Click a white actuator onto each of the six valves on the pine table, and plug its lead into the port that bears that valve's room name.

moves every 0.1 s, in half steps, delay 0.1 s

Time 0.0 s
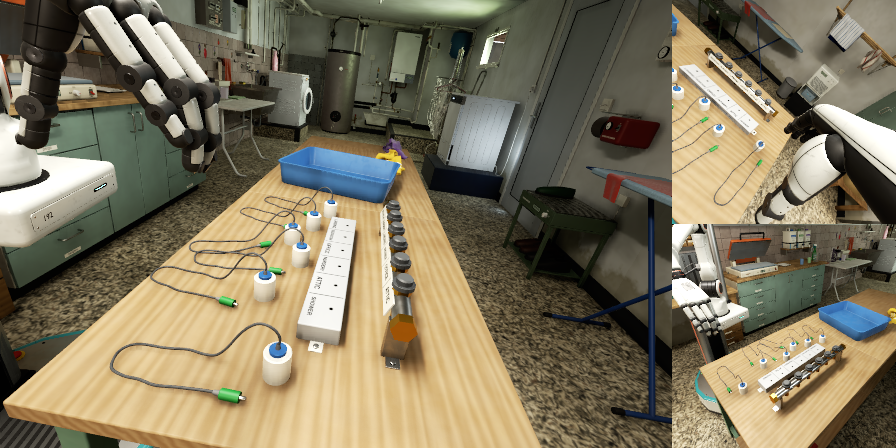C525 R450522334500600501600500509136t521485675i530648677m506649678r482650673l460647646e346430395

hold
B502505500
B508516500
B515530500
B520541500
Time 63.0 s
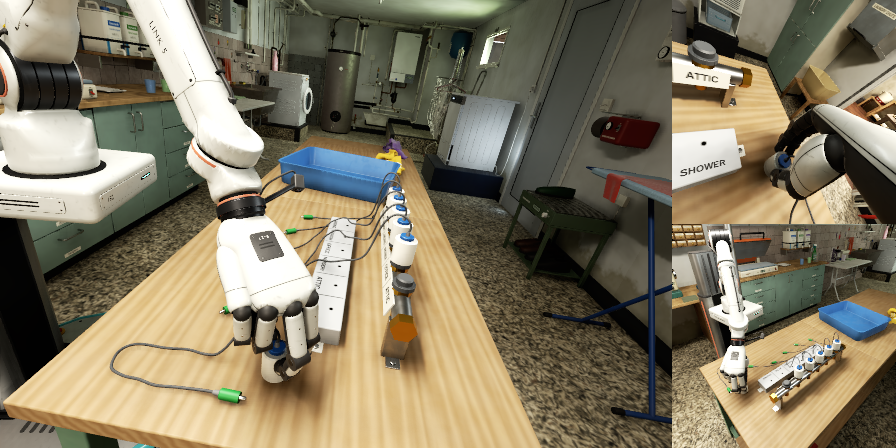C525 R493590340500600500563500422031t521540676i534591678m509595678r486559581l469559573e406447394

R496408501t503532489m499483493r500502499
R496398501t504536487i497482494m499481492
R497396503t505540485i497480493m499479491
R503398506t505542484i497479493m499478491
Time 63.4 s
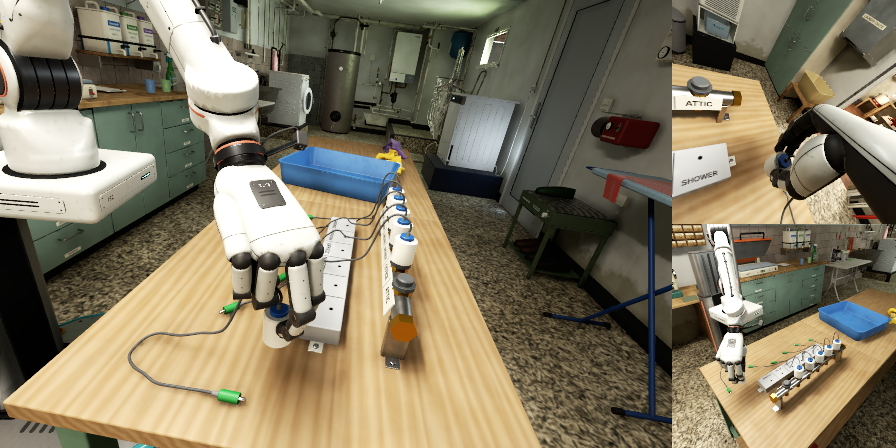C525 R493570340501600500563499422031t521540676i534591678m509595678r486561580l469559572e394439400

R508396509
R519400518
R531406526i496480493
R550426538t505540484
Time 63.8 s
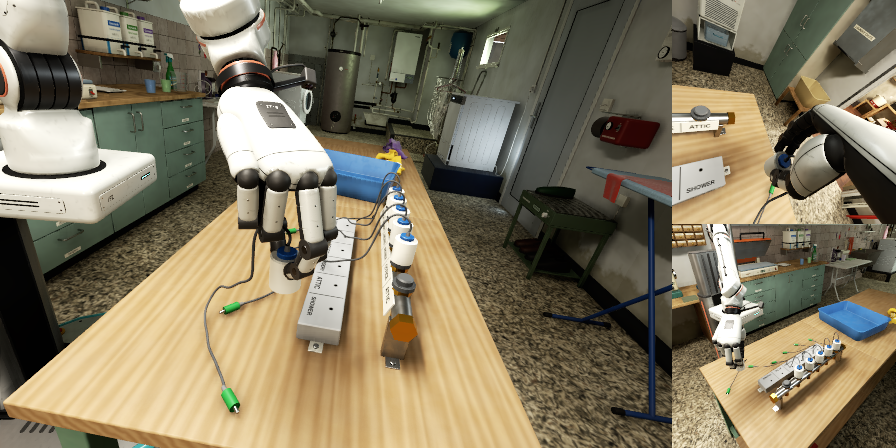C525 R495551342501600500563499422031t521540676i534590678m509595678r486561580l469559572e388436404

R567448551
R576480558t504539485i497480493m499479491
R576508558
R572534557
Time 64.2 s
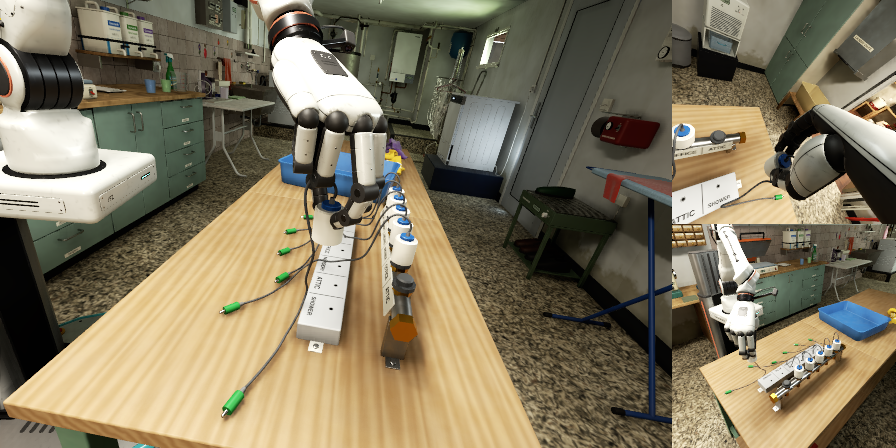C525 R508540353500600500563500422031t521541676i533591678m508595678r486561580l469559572e392437407

R568548552
R560556546
R550552538
R538542530
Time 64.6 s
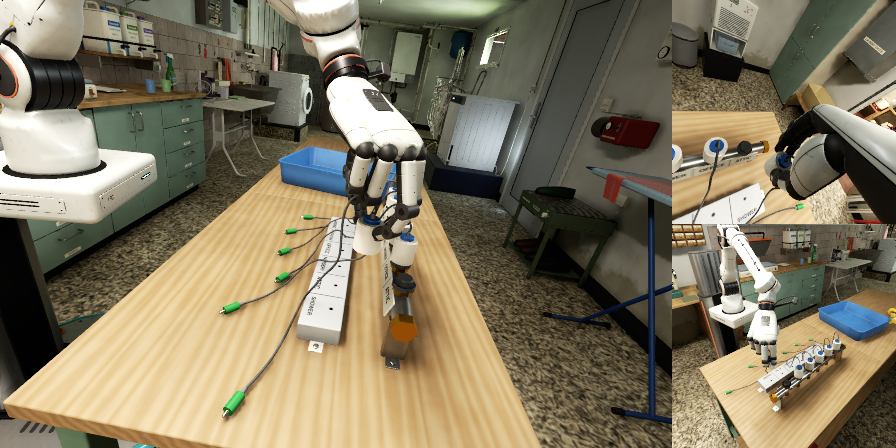C525 R523550364499600500563501422031t521540676i534591678m508595678r486561580l469559572e406444407

R526528520
R511514509
hold
hold
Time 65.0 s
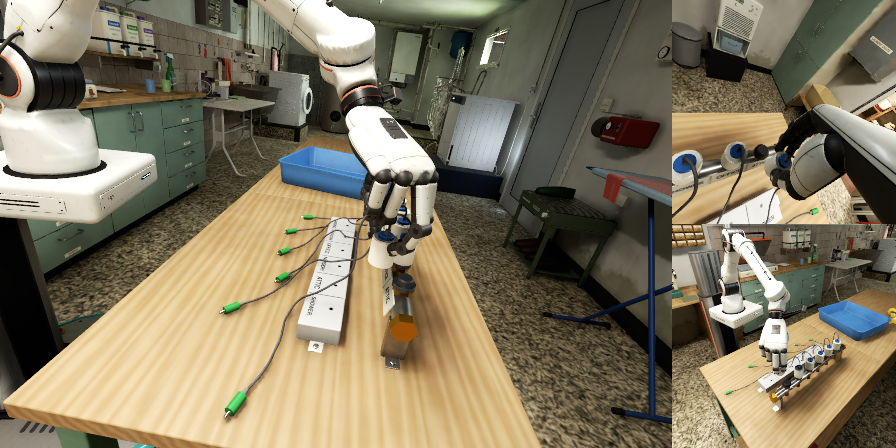C525 R530557369500600500563500423031t521540676i534591678m508595678r486561580l469559572e412448408

hold
hold
R523500498
R546504494
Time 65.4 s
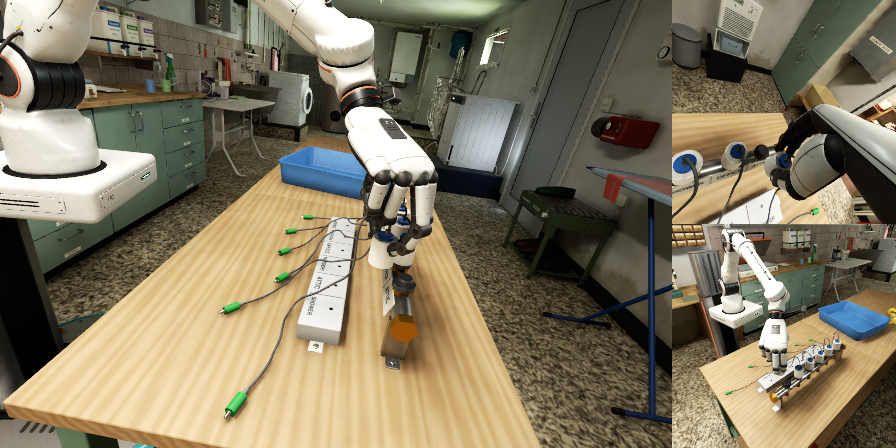C525 R530557369500600500563500422031t521540676i534591678m508595678r486561580l469559572e414449408

R553512493
R544518493
R526520496
R507524499
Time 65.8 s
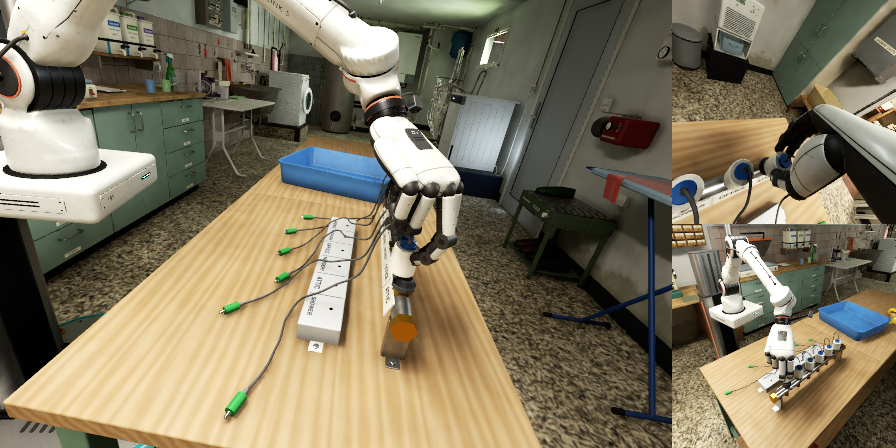C525 R541561367499600500563501423031t521540676i534591678m508595678r486561580l469559572e422457406

R497522500
R497524500
R497532500
R494538500t504541484i497480493m500479492
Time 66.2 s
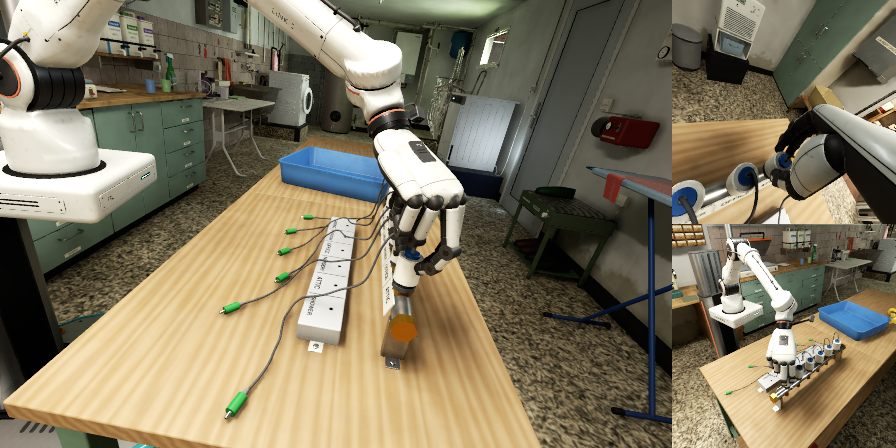C525 R542564367501600500563500423031t521540676i533590678m508594677r486561580l469559572e423458406

R494536500t505545482i497479492m500479492
R493532498t506548480i497477492m500477492
R494512500t506549479m500477491
R496498501t506551479i496478492m500476491
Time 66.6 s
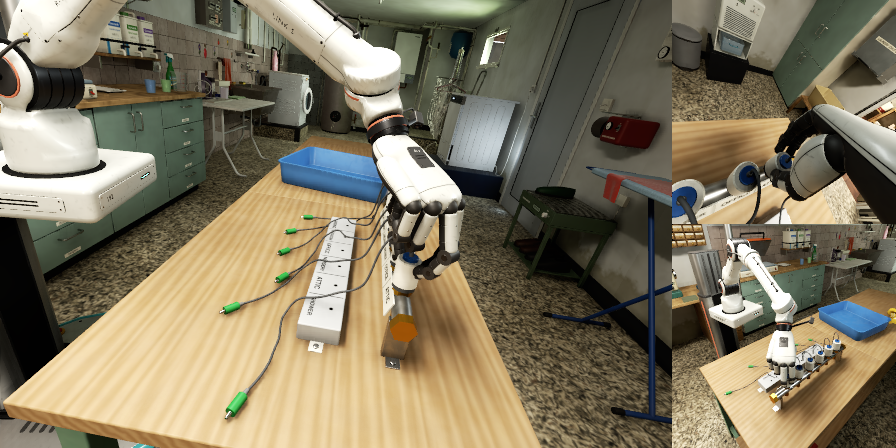C525 R541565367501600500563499423030t521540676i534588677m508594676r486561580l469559572e423458406

R496492501t506549479i496478492m500476491
R496488501t505547480i496479492m500477491
Rt505545482i497480493m499478491
Rt504542484i497481494m499479492
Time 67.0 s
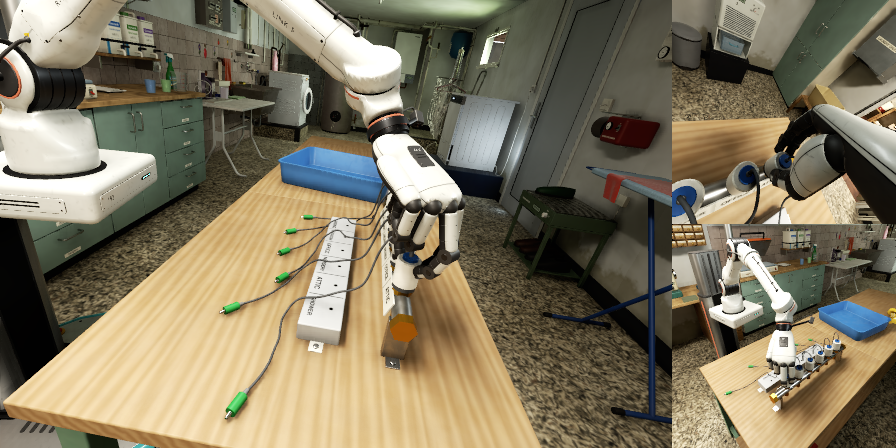C525 R541565367500600500563500423030t522540676i534589677m509594677r486561580l469559572e422458406

Rt504540485i497482494m499480493
Rt504539486
Rt503537487i497483494m500481493
R499490501t503536487
Rt502527492i498487496m500486495
R499492501t501509498i499496499m500495499
R499494501t500499500i500501500m499500500
R497496503m500501500
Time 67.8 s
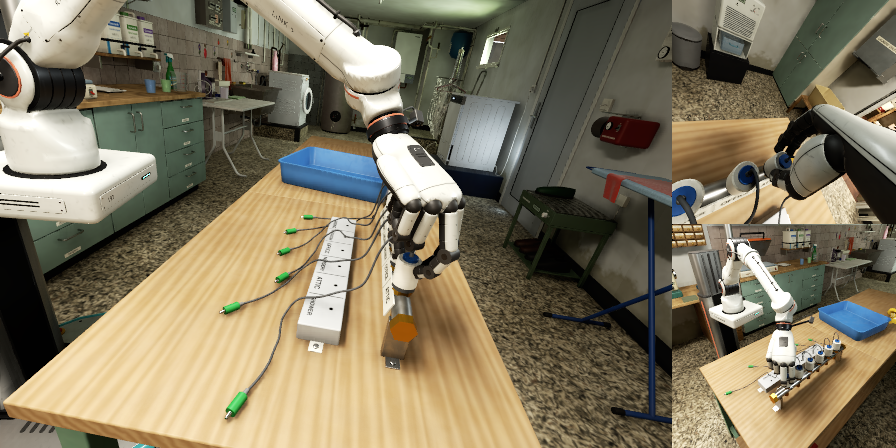C525 R541565367500600500563500423032t522539677i534590678m508595678r486561580l469559572e422458406

Rt500499500i500502500m500502500
Rt500498500i500502500m500502500
Rt500493500i500506500m500505500r500499502l500499502
Rt500491500i499511500m501510499r500498506
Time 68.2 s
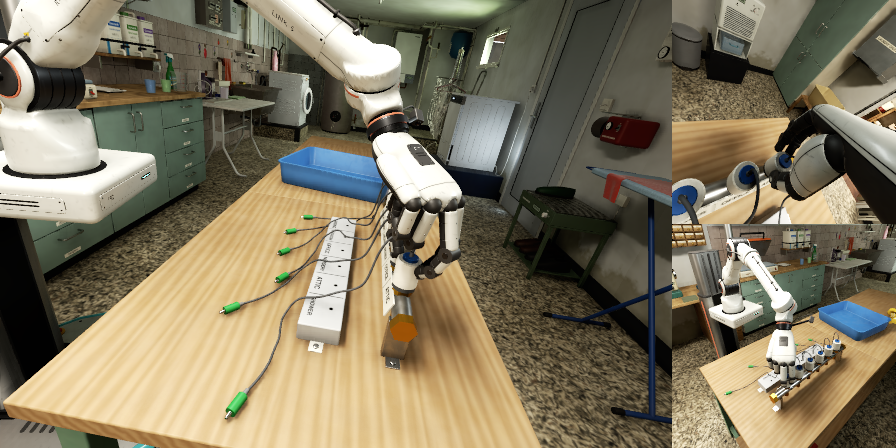C525 R541565367500600500563500423037t522537677i535593678m508598678r486561580l469559572e422458406

Ri499509500m501508500r500498505l501497507
R499498499t500497500m501502500r500498509l501499504
R499494499m500497500l502497505
R497474500r500499506l501498504
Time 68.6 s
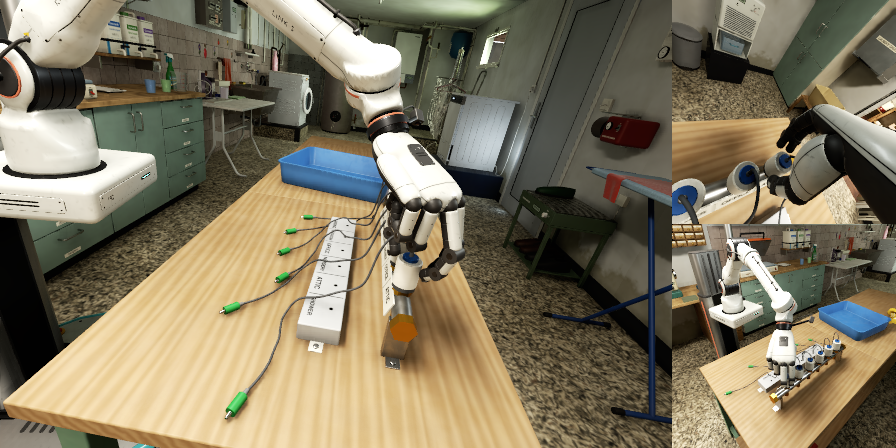C525 R541565367500600500563500423054t522529677i534603678m509606678r486557589l469557578e422458406

R497450500t500501500m500498500l501498504
R493426501r500500502
R486416502t500497500i500503500m500503500l500501502
R464428505t500491500i500509500m500509500r500500501
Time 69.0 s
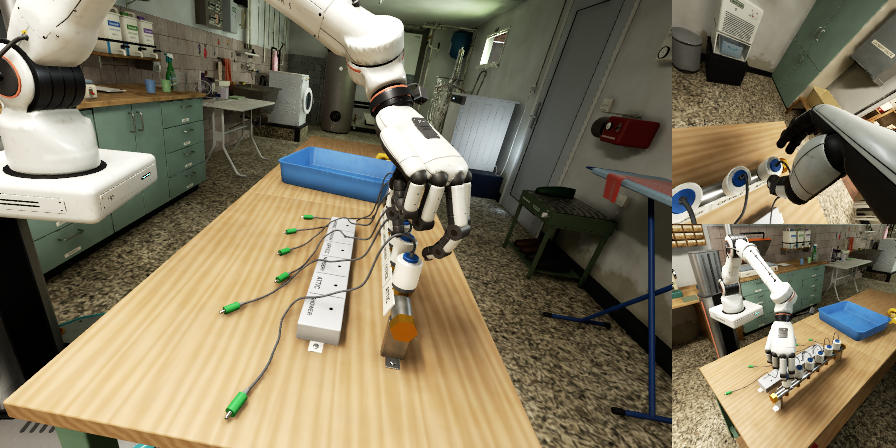C525 R540553367501600500563500423052t522530677i534603678m509603678r486557593l470554583e419454407

R444452507t500487500i500513500m500513500l500501502
R443476505
R456490505t500494500
R476500503
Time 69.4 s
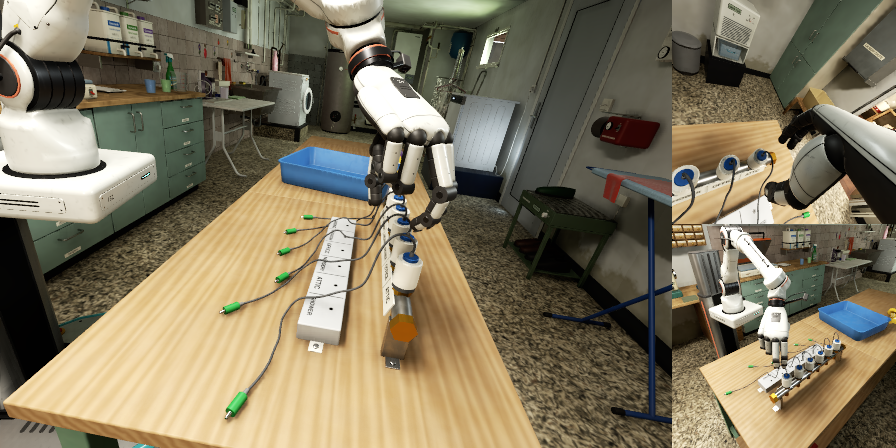C525 R530544368501600500563499423078t521517677i534616678m509616678r486557594l470555585e409446409

Rm500501500
hold
hold
Ri500501500
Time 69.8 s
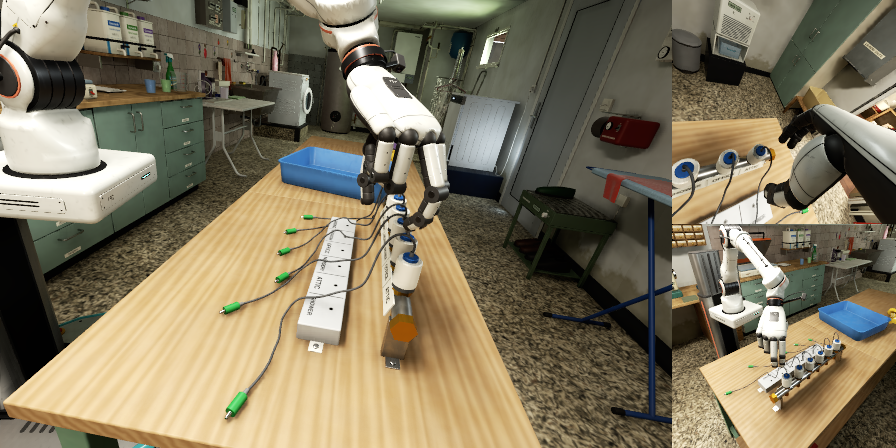C525 R529544368500600500563500423080t521516677i534617678m509617678r486557594l470555585e407444409

Rt500497500i499505501m500493498
Rt500487502i495515502m498474485
Rt500477500i492524500m498455461
Rt500474498i491522498m500455444
Rt500482497i494515497m498476450
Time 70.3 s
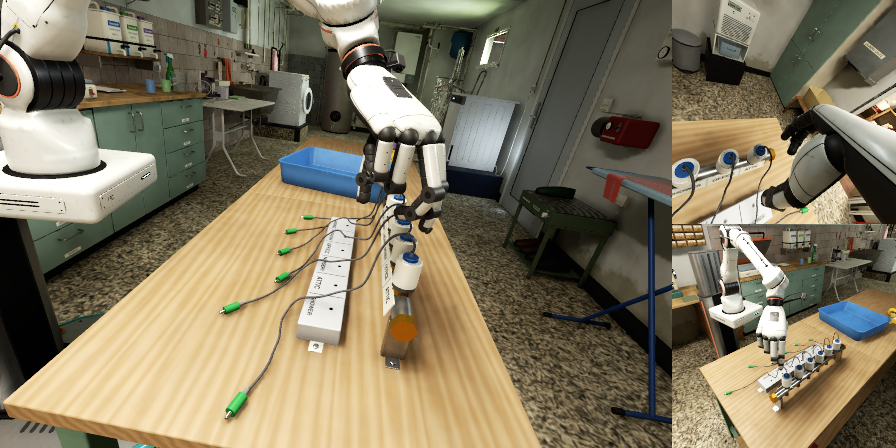C525 R529544368500600500563500423087t521502678i529633680m510587659r486557594l470555585e407445409

Ri494511496m500489473
Ri496503498m501498493
Ri498503499m501499493
hold
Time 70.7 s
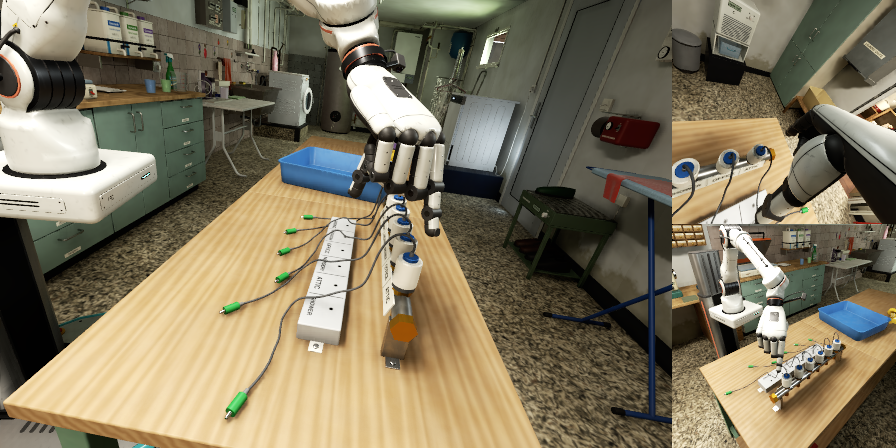C525 R529544368500600500563500423097t521484675i523643678m508562612r486557594l470555585e407445409

Rm501500495
hold
hold
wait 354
R492492497503514497500t500509501i500495501
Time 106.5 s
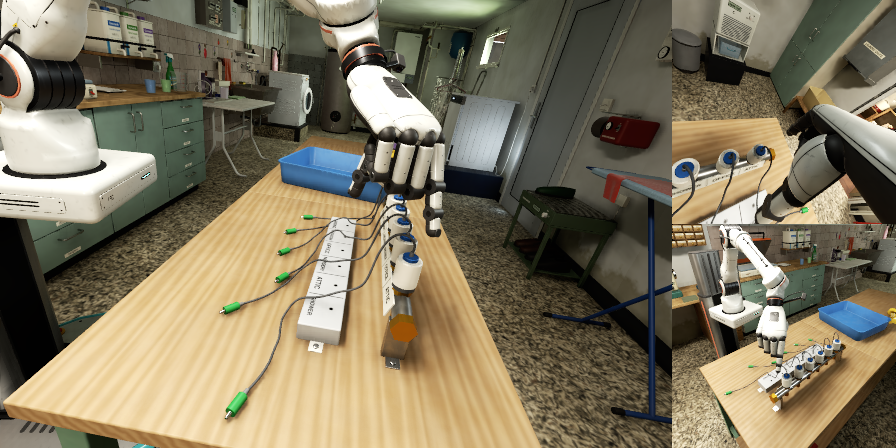C525 R529544368500600500563500423099t521484675i522647677m509562606r486557594l470555585e407445409

R485490492507530496500t500515501i500490501
R478496485510542496500t500515501i500488501
R470510478511552498500t500513500i500491499
R465520475511558498500t500513500i500491499
